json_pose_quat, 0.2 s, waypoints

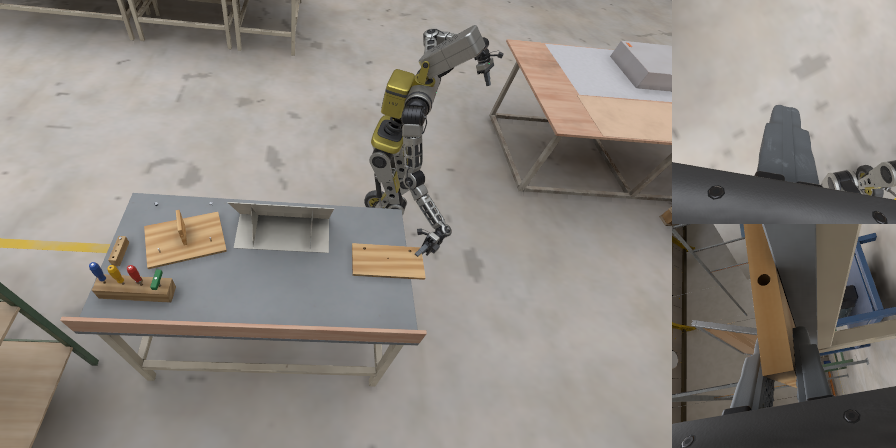R 270 -664 8, -44 -90 0, 0 0 -100, 16. L 367 396 310, 54 -20 -82, -34 -94 0, 0. Base. Camera 103 -1714 1437, -13 59 -79, 94 34 10
{"right": {"position": [0.270, -0.664, 0.008], "rotation": [0.159, -0.159, -0.688, 0.690], "gripper": 0.016}, "left": {"position": [0.367, 0.396, 0.310], "rotation": [0.052, 0.939, -0.167, 0.295], "gripper": 0.000}, "base": [0.000, 0.000, 0.000]}

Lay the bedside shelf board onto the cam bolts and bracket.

{"right": {"position": [0.274, -0.653, 0.052], "rotation": [0.154, -0.156, -0.688, 0.692], "gripper": 0.000}, "left": {"position": [0.392, 0.338, 0.325], "rotation": [0.102, 0.934, -0.188, 0.287], "gripper": 0.016}}
